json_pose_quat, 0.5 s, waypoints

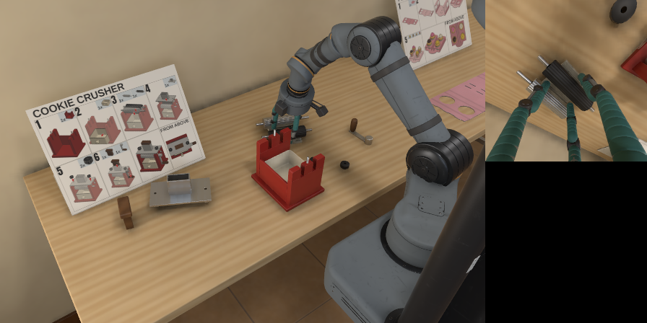R 641 -118 39, 29 -10 -95, -89 33 -31, 70. Base. Camera -187 591 872, 62 -40 -67, -55 -83 -1
{"arm": {"position": [0.641, -0.118, 0.039], "rotation": [0.091, -0.566, 0.809, -0.127], "gripper": 0.070}, "base": [0.000, 0.000, 0.000]}

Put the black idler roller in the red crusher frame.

{"arm": {"position": [0.643, -0.118, 0.033], "rotation": [0.092, -0.566, 0.809, -0.128], "gripper": 0.044}}
